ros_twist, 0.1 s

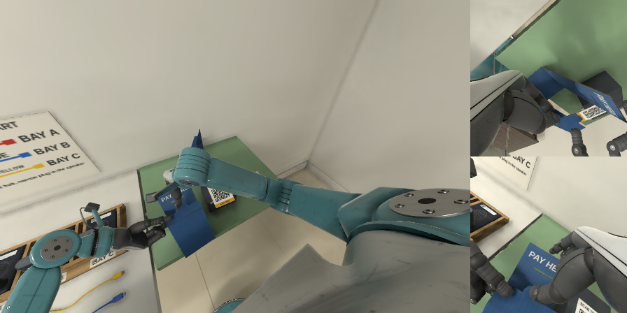R 464 -33 162, -4 23 -97, 100 1 -4, 42, tips 15 15 124, 15 101 125, 6 43 74. L 417 7 131, 1 -100 0, 18 0 98, 0, tips 16 -41 124, 17 -51 125, 6 -45 62. Base. Camera 130 -45 592, 62 -40 -68, -54 -84 0

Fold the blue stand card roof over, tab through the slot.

right_twist: {linear: {x: -0.009, y: 0.002, z: 0.005}, angular: {x: 0.00, y: 0.00, z: 0.00}}
right_gripper: {position: 0.041}
right_thumb: {thumb_x: 0.000, thumb_y: 0.000, thumb_z: 0.000}
right_index: {index_x: 0.000, index_y: 0.000, index_z: 0.000}
right_middle: {middle_x: 0.000, middle_y: 0.000, middle_z: 0.000}
left_twist: {linear: {x: 0.000, y: 0.000, z: 0.000}, angular: {x: 0.00, y: 0.00, z: 0.00}}
left_gripper: {position: 0.000}
left_thumb: {thumb_x: 0.000, thumb_y: 0.000, thumb_z: 0.000}
left_index: {index_x: 0.000, index_y: 0.000, index_z: 0.000}
left_middle: {middle_x: 0.000, middle_y: 0.000, middle_z: 0.000}
cmd_vel: {linear: {x: 0.000, y: 0.000}, angular: {z: 0.00}}
